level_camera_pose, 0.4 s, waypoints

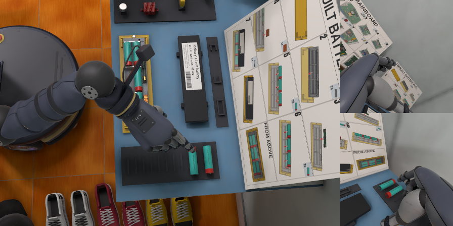R 63 733 174, 47 88 5, 57 -26 -78, 62, tips 15 -6 124, 15 100 126, 7 44 75, -10 40 66, -22 39 60. L -55 460 601, 49 -6 -87, -87 -3 -48, 96, tips 15 12 123, 21 -106 124, 4 -106 125, -13 -107 122, -28 -104 102. Base. Camera 808, 6 96 28, 100 -7 0
R516683293547588505557474422062t500500500i500500500m500500500r500500500l500500500 L486615400549494413413497452096t500500500i500500500m500500500r500500500l500500500 B500500500

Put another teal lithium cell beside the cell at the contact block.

R522686283563578505516493401062m500500499
